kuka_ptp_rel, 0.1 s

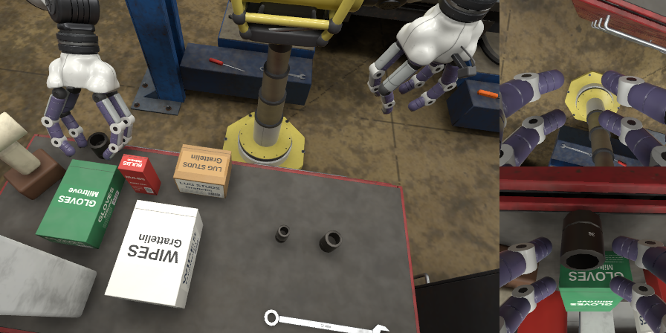R joints 135 69 -121 120 -99 69 141, 725 -503 63, 59 0 -81, 0 100 0, 76, tips 29 -51 234, 29 50 235, -29 51 234, -29 -51 234. L joints 144 40 -117 105 -49 91 -19, 560 280 187, 0 0 -100, 25 -97 0, 47, tips 29 36 235, 29 -36 234, -29 -36 235, -29 35 234. Torso joints 571. Camera 1111 -78 748, -48 0 -88, -9 100 4

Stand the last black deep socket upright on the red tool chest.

R: PTP_REL {A1 0.05, A2 0.03, A3 0.00, A4 0.05, A5 0.00, A6 0.03, A7 0.02}
R: GRIP(72.9)
R: SET_thumb({thumb_x 0.0, thumb_y 3.4, thumb_z -0.3})
R: SET_index({index_x 0.0, index_y -2.9, index_z 0.2})
R: SET_middle({middle_x 0.0, middle_y -3.2, middle_z 0.0})
R: SET_ring({ring_x 0.0, ring_y 3.2, ring_z 0.0})
